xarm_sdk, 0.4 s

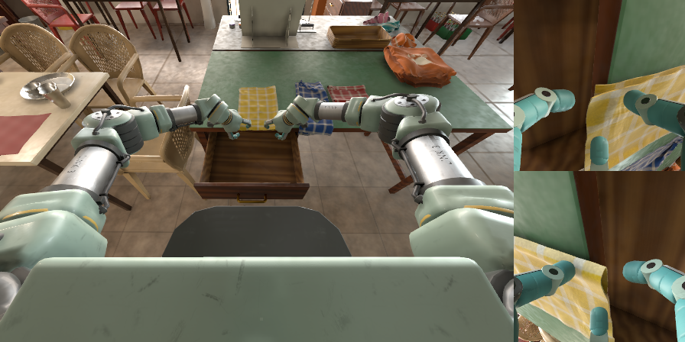R 685 -84 815, 50 26 -82, -77 57 -28, 50, tips 0 -33 147, 28 17 147, -29 16 147. L 689 77 816, 50 -27 -82, 77 56 28, 51, tips 0 33 146, 29 -17 146, -29 -17 147. Base. Head 0 58. Camera 97 0 1388, 53 0 -85, 0 -100 0
right.set_servo_cartesian([685.5, -84.2, 815.0, -161.0, 29.3, -117.1])
right.set_gripper_position(297)
right.move_thumb(0.0, -33.0, 146.6)
right.move_index(27.9, 16.6, 146.7)
right.move_middle(-28.8, 16.3, 146.6)
left.set_servo_cartesian([688.6, 77.0, 815.9, 161.0, 29.5, 116.5])
left.set_gripper_position(303)
left.move_thumb(0.0, 33.0, 146.1)
left.move_index(28.8, -16.8, 146.2)
left.move_middle(-29.1, -16.7, 146.6)
base.move(0.0, 0.0, 0.0)
head.move(0.0, 58.0)

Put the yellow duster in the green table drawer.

right.set_servo_cartesian([705.6, -83.6, 814.2, -160.7, 29.7, -117.0])
right.set_gripper_position(298)
right.move_thumb(0.0, -33.4, 146.8)
right.move_index(29.0, 16.6, 146.8)
right.move_middle(-28.7, 15.7, 146.4)
left.set_servo_cartesian([709.5, 76.5, 814.5, 160.7, 29.8, 116.4])
left.set_gripper_position(304)
left.move_thumb(0.0, 33.0, 146.0)
left.move_index(28.7, -16.8, 146.1)
left.move_middle(-28.7, -16.7, 146.6)
base.move(-0.1, 0.1, 0.0)
head.move(-0.2, 57.9)
